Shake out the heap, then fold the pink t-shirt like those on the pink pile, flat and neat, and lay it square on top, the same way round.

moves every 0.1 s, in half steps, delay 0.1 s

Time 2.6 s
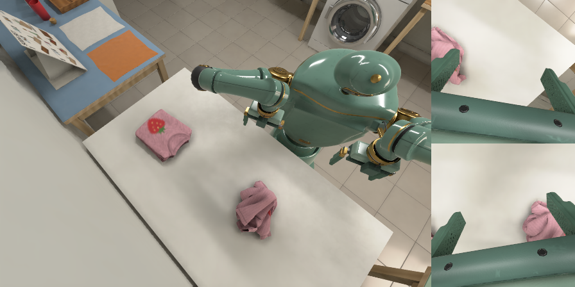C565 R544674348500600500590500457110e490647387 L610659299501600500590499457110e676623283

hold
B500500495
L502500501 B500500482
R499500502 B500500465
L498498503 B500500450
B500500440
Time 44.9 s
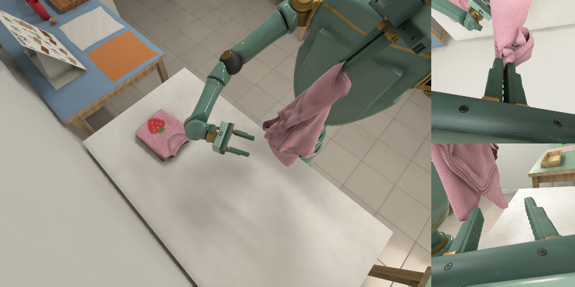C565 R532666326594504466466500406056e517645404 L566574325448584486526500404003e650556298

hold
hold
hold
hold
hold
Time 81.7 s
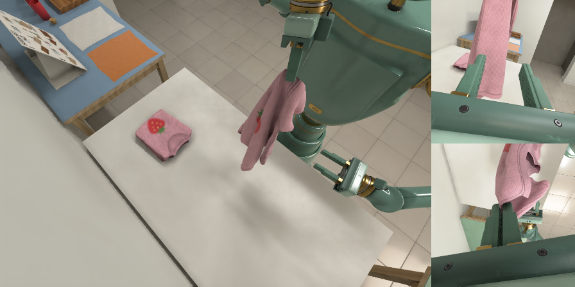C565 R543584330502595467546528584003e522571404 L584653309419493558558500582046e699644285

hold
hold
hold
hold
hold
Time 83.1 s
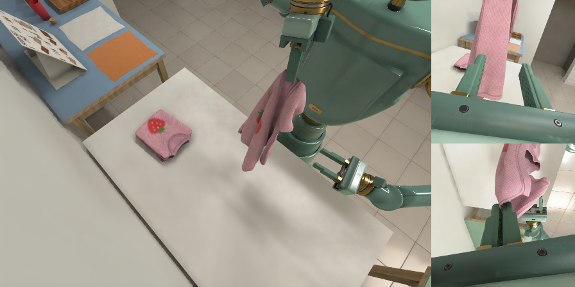C565 R543584330503595468553526581003e522571404 L583652309418493557557500582046e699644285

R501498496499520494500 L496492509500498500503
R500498497499520494500 L494494508
R501498498500520493500 L495494506500500500496
R502498497500520493500 L495494506
R502498497500520493500 L494492508
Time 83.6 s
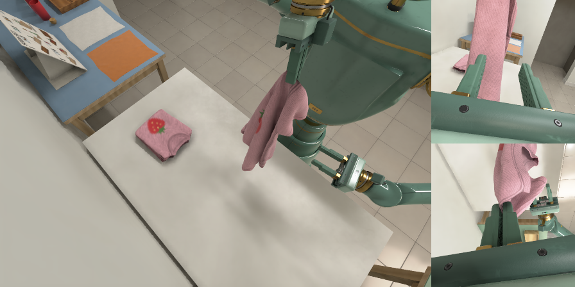C565 R544584328502595468569522569003e522572402 L581651311418493556557500582045e698644285

R502498497500520493500 L496492509500498500500
R501500498499518494500 L496494509
R501500498499518494500 L495494506
R500500497500520493500 L494494508499500502503
R501500496500520493500e501508488 L494494508
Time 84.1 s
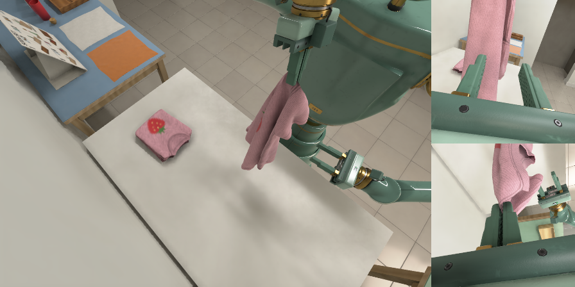C565 R544584327502594467583517554003e523572401 L580649314417493556556500583048e696645284

R502498497500520493500 L496494509502498501495
R502498497500520493500 L496494509
R501498498500520493500 L494492508
R501498498499520494500 L494492508498500499504
R501500496501518496500 L495494506
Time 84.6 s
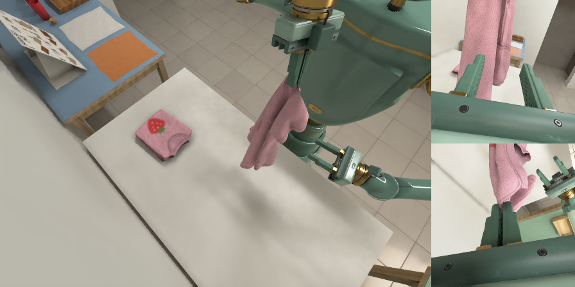C565 R544584326503594467591511539003e523573399 L578648315417492555555500583048e695645284

R502500497501514496500 L498496506500498500500
R503498500501510496500 L499496504
R502498501500506497500
L499498502
hold
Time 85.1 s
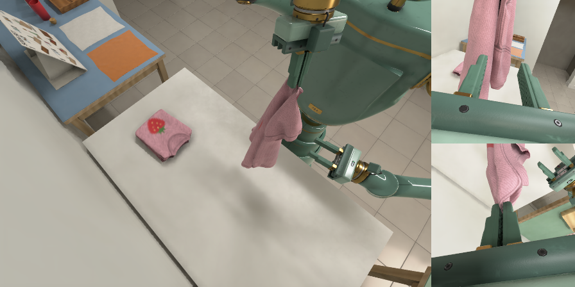C565 R544584326502594467595508529003e524574398 L577647316416493554554500584042e695645284

hold
hold
hold
hold
hold
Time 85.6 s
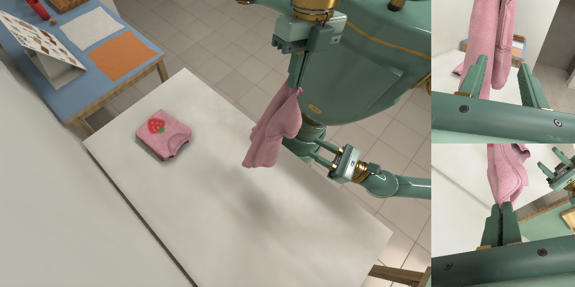C565 R544584326502594467595508529003e524574398 L577647316416493554554500584042e695645284

hold
hold
hold
hold
hold
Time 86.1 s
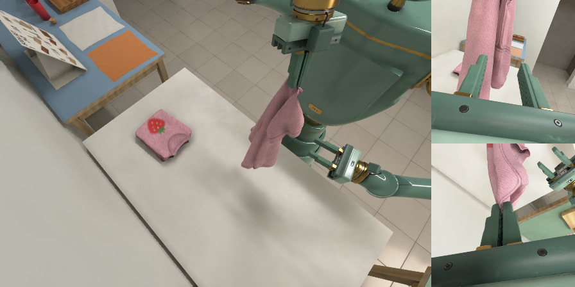C565 R544584326502594467595508529003e524574398 L577647316416493554554500584042e695645284

hold
hold
hold
hold
hold
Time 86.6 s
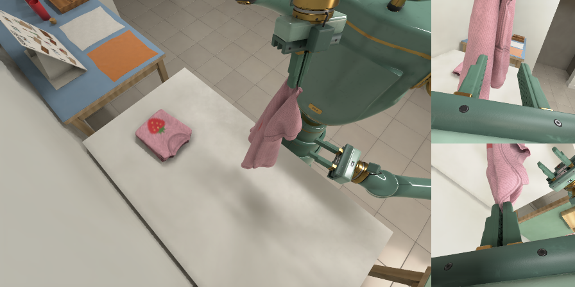C565 R544584326502594467595508529003e524574398 L577647316416493554554500584042e695645284

hold
hold
hold
hold
hold
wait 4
